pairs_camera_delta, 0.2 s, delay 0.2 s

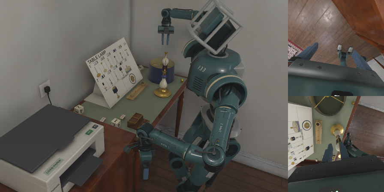R 150 -375 2091, -3 91 41, 100 3 1, 22. L -1 328 1361, -4 85 53, -13 -53 84, 110. Base. Camera 1885, 4 -84 -54

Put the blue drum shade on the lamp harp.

R: position x=+5 y=+10 z=+67 rotation rx=+1.5 ry=+30.7 rz=+18.6 | L: position x=+0 y=+0 z=+0 | base forward=+0 left=+0 turn_left=+0.0
